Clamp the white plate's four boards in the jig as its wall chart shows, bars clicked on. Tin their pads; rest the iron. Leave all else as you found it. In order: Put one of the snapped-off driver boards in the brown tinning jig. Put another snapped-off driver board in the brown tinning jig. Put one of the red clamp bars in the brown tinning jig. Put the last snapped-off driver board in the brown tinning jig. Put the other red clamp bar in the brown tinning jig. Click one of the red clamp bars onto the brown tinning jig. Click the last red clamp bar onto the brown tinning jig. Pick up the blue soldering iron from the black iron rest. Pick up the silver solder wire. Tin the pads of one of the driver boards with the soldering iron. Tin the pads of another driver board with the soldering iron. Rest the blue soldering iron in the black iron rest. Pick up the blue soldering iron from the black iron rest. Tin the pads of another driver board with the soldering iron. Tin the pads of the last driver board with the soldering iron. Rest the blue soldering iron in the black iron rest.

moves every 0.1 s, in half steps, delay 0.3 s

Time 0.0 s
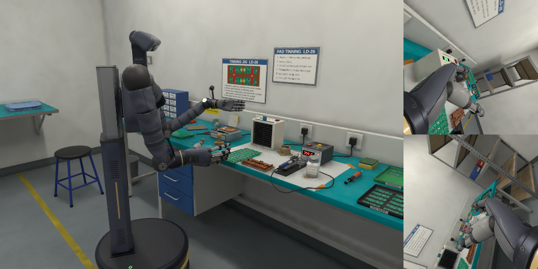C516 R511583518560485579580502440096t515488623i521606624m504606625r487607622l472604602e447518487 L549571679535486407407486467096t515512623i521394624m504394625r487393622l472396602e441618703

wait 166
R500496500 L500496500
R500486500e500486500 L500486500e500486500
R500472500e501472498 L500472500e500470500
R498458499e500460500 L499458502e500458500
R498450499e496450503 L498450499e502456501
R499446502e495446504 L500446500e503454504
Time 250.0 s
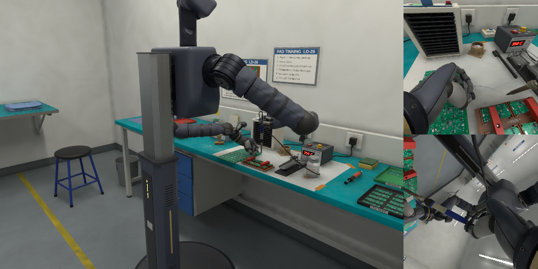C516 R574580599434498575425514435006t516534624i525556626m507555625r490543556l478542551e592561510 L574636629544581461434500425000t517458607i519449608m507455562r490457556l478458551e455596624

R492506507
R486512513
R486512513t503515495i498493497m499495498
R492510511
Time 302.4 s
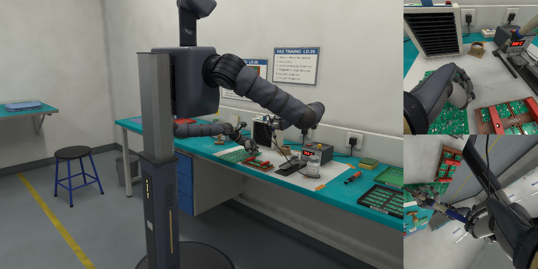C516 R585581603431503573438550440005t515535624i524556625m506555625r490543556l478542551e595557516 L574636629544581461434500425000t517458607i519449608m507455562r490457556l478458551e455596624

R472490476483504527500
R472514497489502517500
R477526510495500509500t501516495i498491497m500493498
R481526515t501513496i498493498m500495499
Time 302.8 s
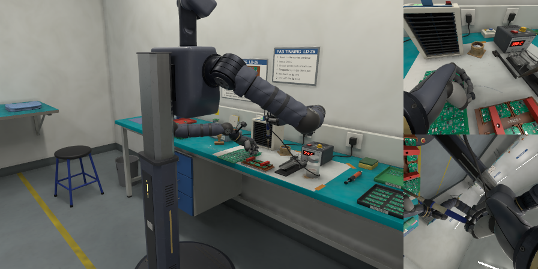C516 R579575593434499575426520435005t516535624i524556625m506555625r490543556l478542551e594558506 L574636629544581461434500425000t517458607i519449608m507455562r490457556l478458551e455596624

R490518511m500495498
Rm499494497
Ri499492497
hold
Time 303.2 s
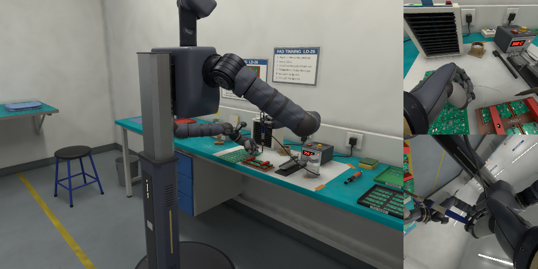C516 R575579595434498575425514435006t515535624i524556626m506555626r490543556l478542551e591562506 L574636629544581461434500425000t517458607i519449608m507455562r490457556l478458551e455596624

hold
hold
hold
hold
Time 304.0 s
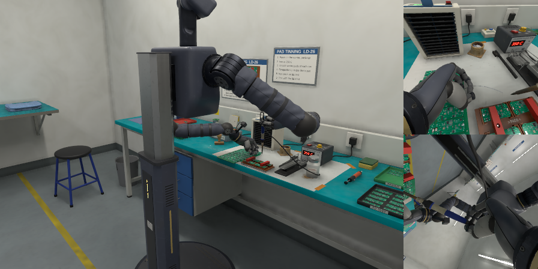C516 R575580596434498575425514435006t515535624i525556625m505555626r490543556l478542551e591562507 L574636629544581461434500425000t517458607i519449608m507455562r490457556l478458551e455596624

hold
hold
hold
hold
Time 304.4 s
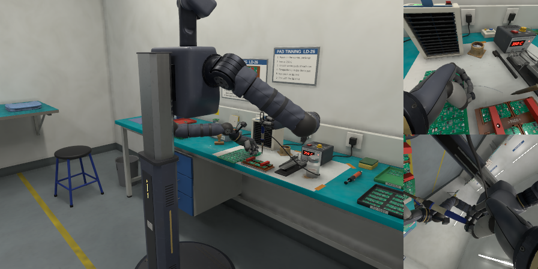C516 R575580596434498575425514435006t515535624i525556625m505555626r490543556l478542551e591562507 L574636629544581461434500425000t517458607i519449608m507455562r490457556l478458551e455596624

hold
hold
hold
hold
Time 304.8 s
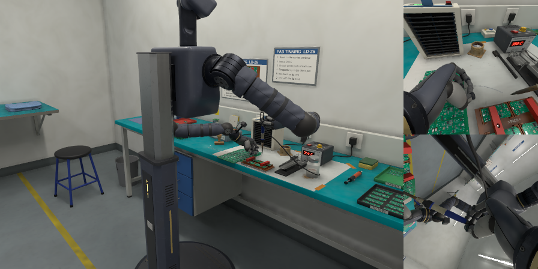C516 R575580596434498575425514435006t515535624i525556625m505555626r490543556l478542551e591562507 L574636629544581461434500425000t517458607i519449608m507455562r490457556l478458551e455596624

hold
hold
hold
hold
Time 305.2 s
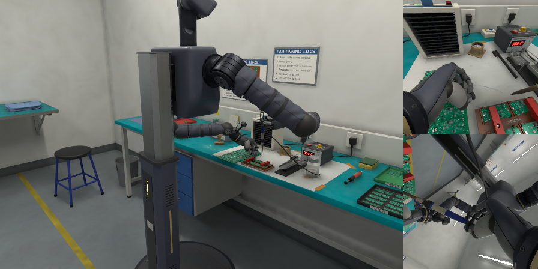C516 R575580596434498575425514435006t515535624i525556625m505555626r490543556l478542551e591562507 L574636629544581461434500425000t517458607i519449608m507455562r490457556l478458551e455596624

hold
hold
hold
hold
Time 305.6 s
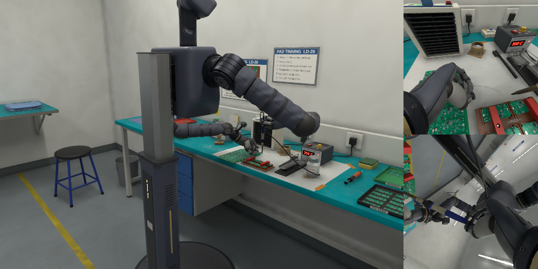C516 R575580596434498575425514435006t515535624i525556625m505555626r490543556l478542551e591562507 L574636629544581461434500425000t517458607i519449608m507455562r490457556l478458551e455596624

hold
R490508511
R482516522
R480518526
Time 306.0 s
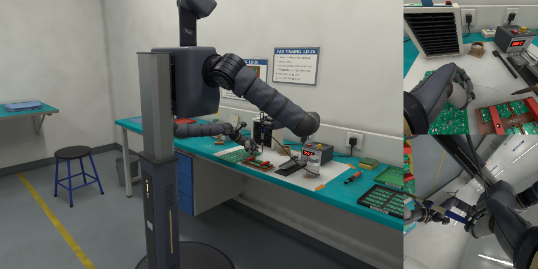C516 R575580596434498575425514435006t515535624i525556625m505555626r490543556l478542551e591562507 L574636629544581461434500425000t517458607i519449608m507455562r490457556l478458551e455596624

R489514521
R511508513
R532502503
R527498501
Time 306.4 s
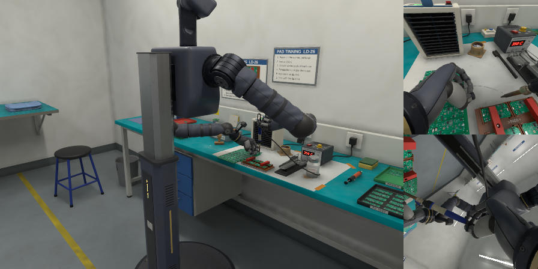C516 R571583600434498575425514435006t515535624i525556625m505555626r490543556l478542551e590564510 L574636629544581461434500425000t517458607i519449608m507455562r490457556l478458551e455596624

R511500501
hold
hold
hold
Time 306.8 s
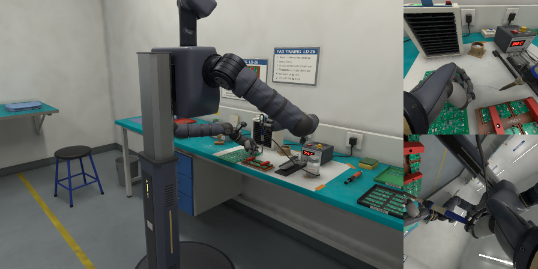C516 R576583601434498575425514435006t515535624i525556625m505555626r490543556l478542551e591563513 L574636629544581461434500425000t517458607i519449608m507455562r490457556l478458551e455596624

hold
hold
R498498499
R491498500
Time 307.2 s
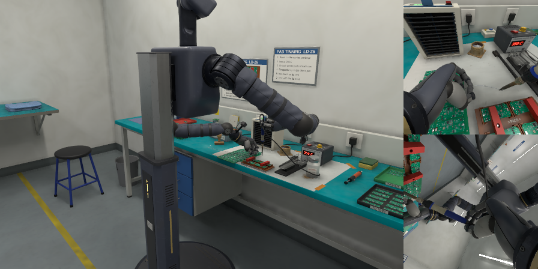C516 R576583601434498575425514435006t515535624i525556625m505555626r490543556l478542551e591563513 L574636629544581461434500425000t517458607i519449608m507455562r490457556l478458551e455596624

R482500500
R471498499
R466496496
R474498484t502514495i497492497e501498473
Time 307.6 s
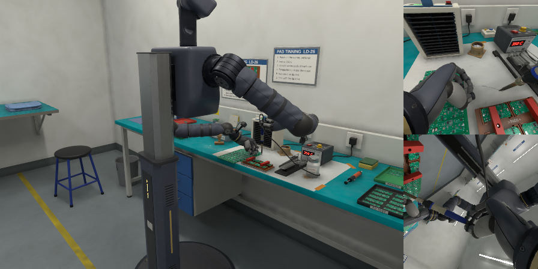C516 R575583601434498575425514435006t515535624i525556625m505555626r490543556l478542551e591564513 L574636629544581461434500425000t517458607i519449608m507455562r490457556l478458551e455596624

R484500471
R487502460
R488502453
R489500451
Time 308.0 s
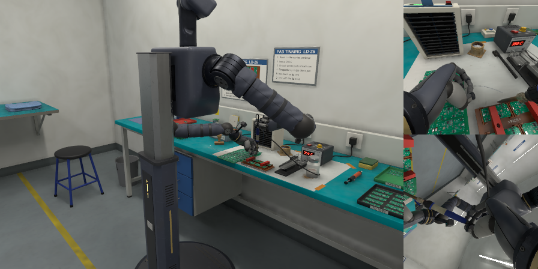C516 R569583599434498575425514435006t515535624i524556625m505555626r490543556l478542551e590564509 L574636629544581461434500425000t517458607i519449608m507455562r490457556l478458551e455596624

R488502453
R489506460
R492510469
R494516481
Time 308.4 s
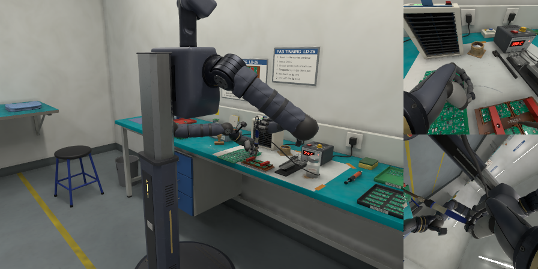C516 R567583589435498576425514435006t515535624i523556625m505555625r490543556l478542551e589563499 L574636629544581461434500425000t517458607i519449608m507455562r490457556l478458551e455596624

R497518494
R500514500
hold
hold
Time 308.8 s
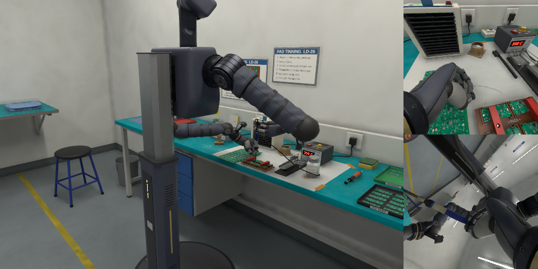C516 R565586583434498576425514435006t515535624i523556625m505555625r490543556l478542551e588562493 L574636629544581461434500425000t517458607i519449608m507455562r490457556l478458551e455596624

hold
hold
hold
hold
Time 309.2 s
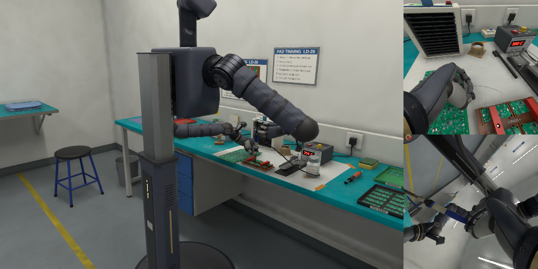C516 R565587583434498575425514435006t515535624i523556625m505555625r490543556l478542551e588563493 L574636629544581461434500425000t517458607i519449608m507455562r490457556l478458551e455596624

hold
hold
hold
hold
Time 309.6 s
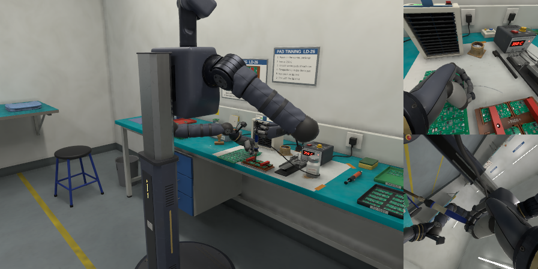C516 R565587583434498575425514435006t515535624i523556625m505555625r490543556l478542551e588563493 L574636629544581461434500425000t517458607i519449608m507455562r490457556l478458551e455596624

hold
hold
Rt501513496
hold
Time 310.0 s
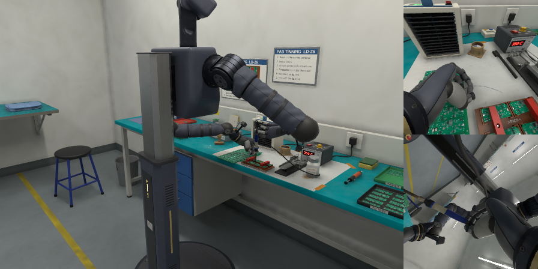C516 R565587583434498575425514435006t515535624i523556625m505555625r490543556l478542551e588563493 L574636629544581461434500425000t517458607i519449608m507455562r490457556l478458551e455596624

hold
hold
hold
hold
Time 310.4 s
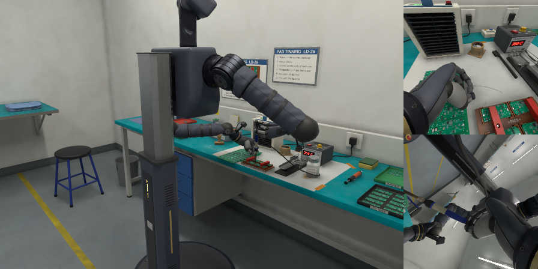C516 R565587583434498575425514435006t515534624i523556625m505555625r490543556l478542551e588563493 L574636629544581461434500425000t517458607i519449608m507455562r490457556l478458551e455596624

hold
hold
hold
hold
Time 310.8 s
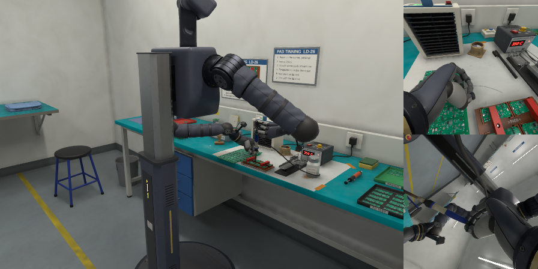C516 R565587583434498575425514435006t515534624i523556625m505555625r490543556l478542551e588563493 L574636629544581461434500425000t517458607i519449608m507455562r490457556l478458551e455596624

hold
hold
hold
hold
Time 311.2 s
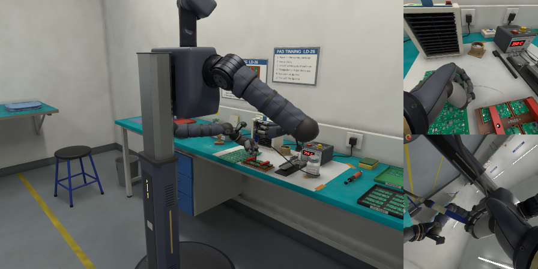C516 R565587583434498575425514435006t515534624i523556625m505555625r490543556l478542551e588563493 L574636629544581461434500425000t517458607i519449608m507455562r490457556l478458551e455596624

hold
hold
hold
hold
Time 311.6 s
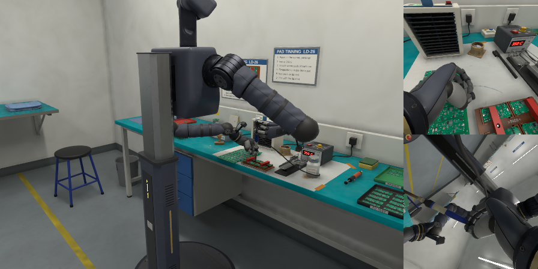C516 R565587583434498575425514435006t515534624i523556625m505555625r490543556l478542551e588563493 L574636629544581461434500425000t517458607i519449608m507455562r490457556l478458551e455596624

R500484504
R504472513
R510476532
R517490550
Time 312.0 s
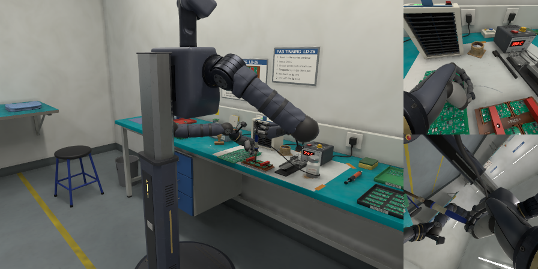C516 R565587583434498575425514435006t515534624i523556625m505555625r490543556l478542551e588563493 L574636629544581461434500425000t517458607i519449608m507455562r490457556l478458551e455596624

R521498559
R521500559
R518500552t500514495i499491497
R513500540t501516494i498490496m500493496
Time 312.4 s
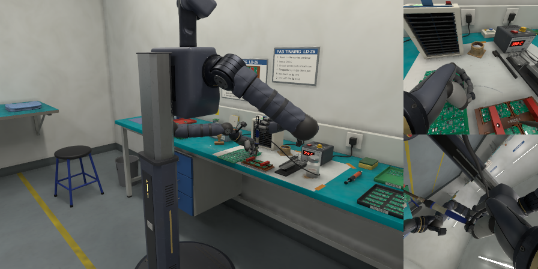C516 R568583591434498575425514435006t515534624i523556625m505554625r490543556l478542551e589563499 L574636629544581461434500425000t517458607i519449608m507455562r490457556l478458551e455596624

R507500522t501514495i498491497m501494497
Rt501513496i498493497
Rm500495498
hold
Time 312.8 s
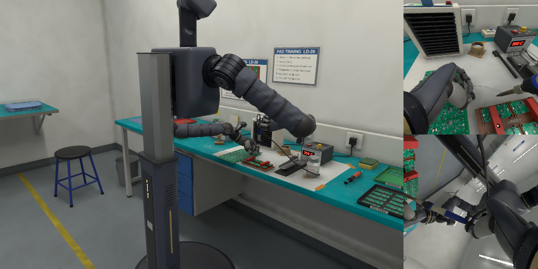C516 R571583601434498575425514435005t514534624i523555625m505554625r490543556l478542551e591564511 L574636629544581461434500425000t517458607i519449608m507455562r490457556l478458551e455596624

hold
hold
hold
hold
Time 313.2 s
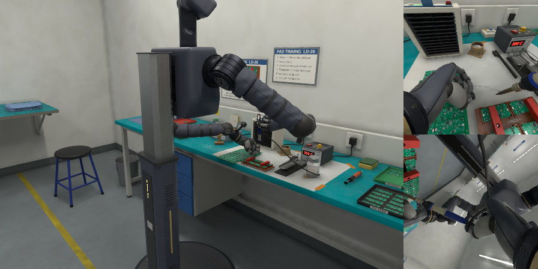C516 R572583601434498575425514435006t514534624i523555625m506554625r490543556l478542551e591564511 L574636629544581461434500425000t517458607i519449608m507455562r490457556l478458551e455596624

R521500495
R539502491
R531500493
R510500498t502514495
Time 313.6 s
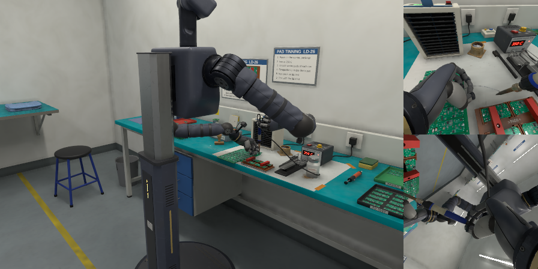C516 R572583601434498575425514435006t514534624i523555625m506554625r490543556l478542551e591564511 L574636629544581461434500425000t517458607i519449608m507455562r490457556l478458551e455596624

hold
hold
Rt502513496
hold
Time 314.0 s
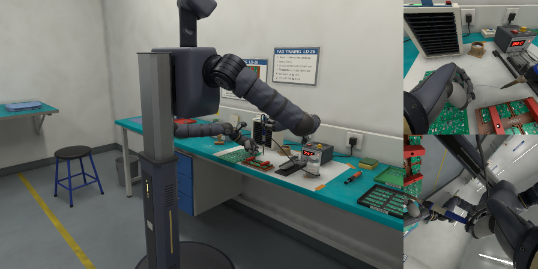C516 R577584600434498575425514435006t515534624i523556625m506555625r490543556l478542551e591563513 L574636629544581461434500425000t517458607i519449608m507455562r490457556l478458551e455596624

hold
hold
R489498499
R479498501
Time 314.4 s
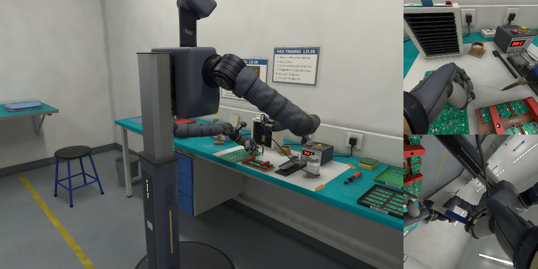C516 R577584600434498575425514435006t515534624i523556625m506555625r490543556l478542551e591563513 L574636629544581461434500425000t517458607i519449608m507455562r490457556l478458551e455596624

R470498500
R467498498
R473498483
R484500469
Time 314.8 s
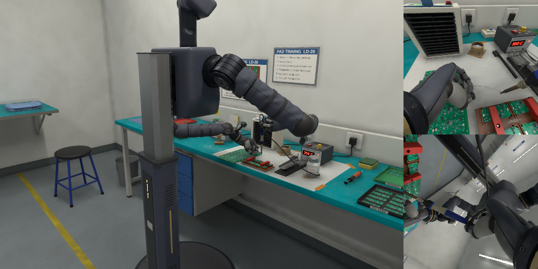C516 R574583600434498575425514435006t515534624i523556625m506555625r490543556l478542551e591563512 L574636629544581461434500425000t517458607i519449608m507455562r490457556l478458551e455596624

R488500458
R488502453
R489502451
R488502453
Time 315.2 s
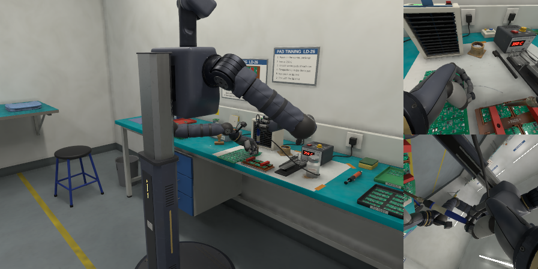C516 R569583596434498575425514435006t515534624i523556625m506554625r490543556l478542551e590564506 L574636629544581461434500425000t517458607i519449608m507455562r490457556l478458551e455596624

R489504460
R492510469
R494516481
R497518494
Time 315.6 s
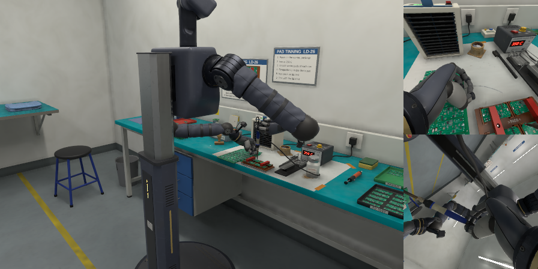C516 R567584586435498576425514435006t515534624i523556625m506554625r490543556l478542551e589563496 L574636629544581461434500425000t517458607i519449608m507455562r490457556l478458551e455596624

R500512500
R500504500
R500500500
hold
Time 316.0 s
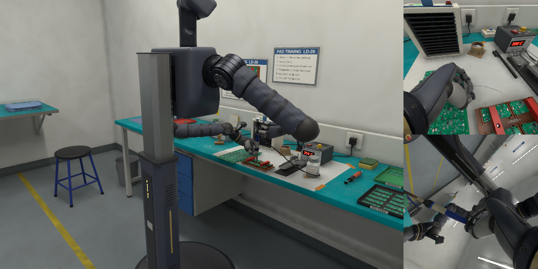C516 R566587582434498575425514435006t515534624i523556625m506554625r490543556l478542551e587562493 L574636629544581461434500425000t517458607i519449608m507455562r490457556l478458551e455596624

Ri499493498m499494497
hold
hold
hold
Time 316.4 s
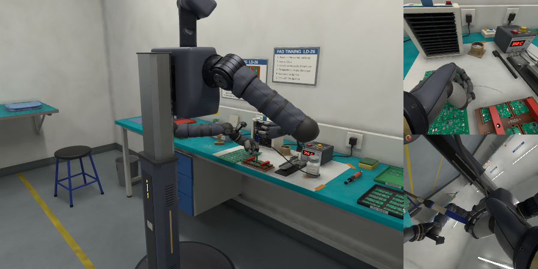C516 R566587582434498575425514435006t515534624i523556625m506554625r490543556l478542551e587563493 L574636629544581461434500425000t517458607i519449608m507455562r490457556l478458551e455596624

hold
hold
hold
hold
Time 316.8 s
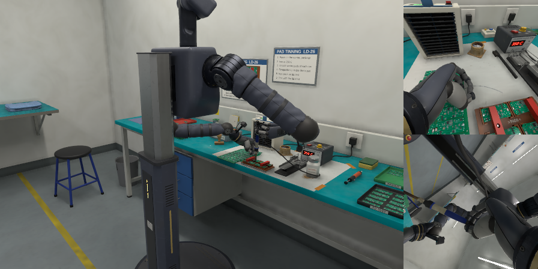C516 R566587582434498575425514435006t515534624i523556626m505554625r490543556l478542551e587563493 L574636629544581461434500425000t517458607i519449608m507455562r490457556l478458551e455596624

hold
hold
hold
hold
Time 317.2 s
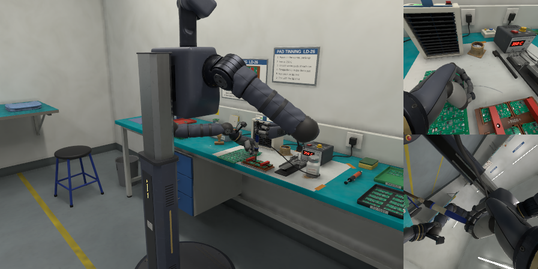C516 R566587582434498575425514435006t515534624i523556626m505554625r490543556l478542551e587563493 L574636629544581461434500425000t517458607i519449608m507455562r490457556l478458551e455596624

hold
hold
hold
hold
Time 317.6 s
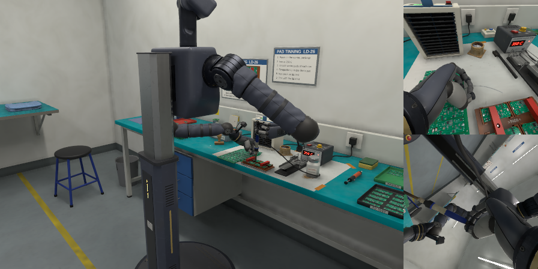C516 R566587582434498575425514435006t515534624i523556626m505554625r490543556l478542551e587563493 L574636629544581461434500425000t517458607i519449608m507455562r490457556l478458551e455596624

hold
hold
hold
hold
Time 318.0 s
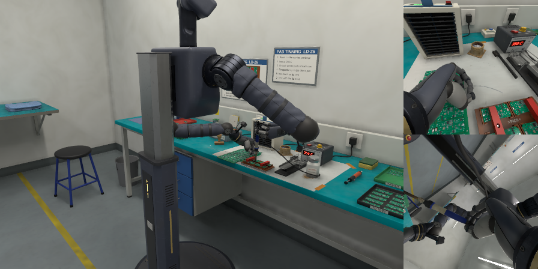C516 R566587582434498575425514435006t515534624i523556626m505554625r490543556l478542551e587563493 L574636629544581461434500425000t517458607i519449608m507455562r490457556l478458551e455596624

hold
hold
hold
hold
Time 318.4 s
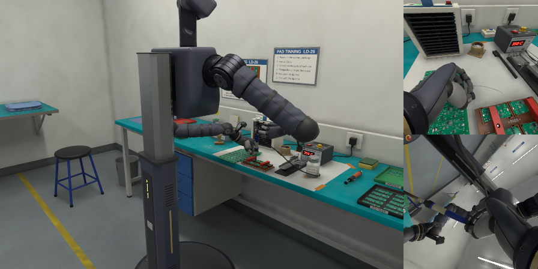C516 R566587582434498575425514435006t515534624i523556626m505554625r490543556l478542551e587563493 L574636629544581461434500425000t517458607i519449608m507455562r490457556l478458551e455596624

hold
hold
hold
hold
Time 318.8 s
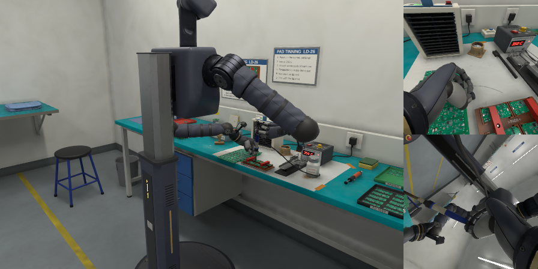C516 R566587582434498575425514435006t515534624i523556626m505554625r490543556l478542551e587563493 L574636629544581461434500425000t517458607i519449608m507455562r490457556l478458551e455596624

hold
hold
R505482494
R514466491501500498500
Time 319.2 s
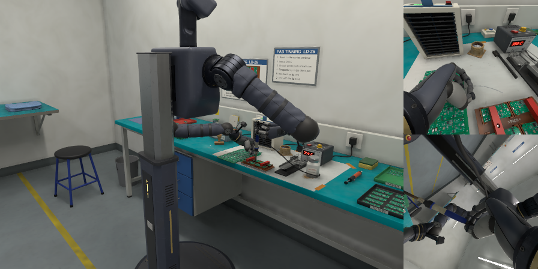C516 R566587582434498575425514435006t515534624i523556626m505554625r490543556l478542551e587563493 L574636629544581461434500425000t517458607i519449608m507455562r490457556l478458551e455596624

R529466509507498490500
R540480535515496481500
R549494557519496472500t500513496i499492497m500495498
R550506569522496466500t500514496
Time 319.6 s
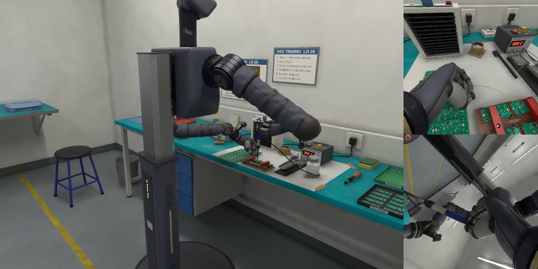C516 R568583581434498575425515435006t515534624i524556626m505554625r490543556l478542551e588561491 L574636629544581461434500425000t517458607i519449608m507455562r490457556l478458551e455596624

R551512572525494466500t501516494i498491496m500494497
R551512572524494467500t502519493i498491496m500492496
R551512572522496466500i498490496
R549514571522496466500m500491496
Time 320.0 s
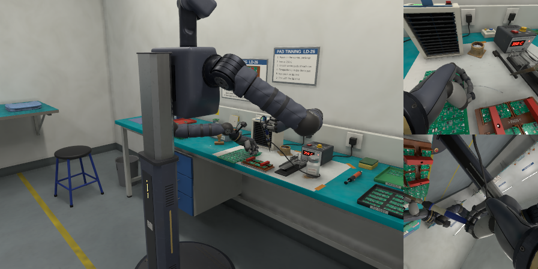C516 R578583594431501573434540437006t515534624i524555625m506555625r490543556l478542551e592560503 L574636629544581461434500425000t517458607i519449608m507455562r490457556l478458551e455596624

R544516562518498474500
R540518553513498480500
R537522542506500488500
R534524534
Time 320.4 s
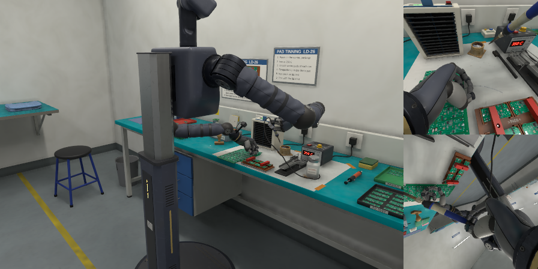C516 R589586608429505570448564443005t515535624i525555625m507554625r490543556l478542551e595558519 L574636629544581461434500425000t517458607i519449608m507455562r490457556l478458551e455596624

R529524526
R522520523
R511512513
R504504505501500498500
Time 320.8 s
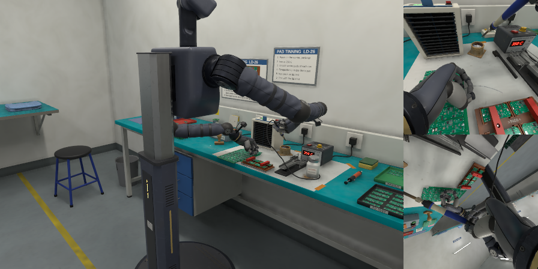C516 R597590617429506570453570446005t515535624i525555625m507554625r490543556l478542551e595555533 L574636629544581461434500425000t517458607i519449608m507455562r490457556l478458551e455596624

Rt502516495i497491497m498492496
Rt502513496i498493497m499494496
Rm499494497
Rm500495498
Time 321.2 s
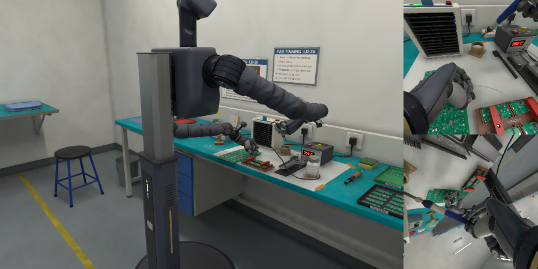C516 R599592619429507570454570446005t515535624i525555625m507554625r490543556l478542551e594554540 L574636629544581461434500425000t517458607i519449608m507455562r490457556l478458551e455596624

Rt501513496
hold
hold
hold
